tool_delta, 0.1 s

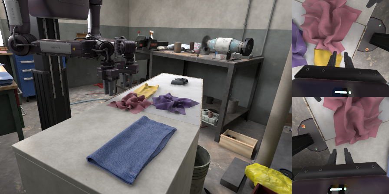R -169 288 838, 2 100 0, 77 -1 -64, 24. L -89 288 969, 1 100 -2, -96 2 26, 24. Base. Camera 1160, 1 34 94, 100 -4 0

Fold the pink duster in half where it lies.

R501499511501499483500 L499500511498499516500 B500500500
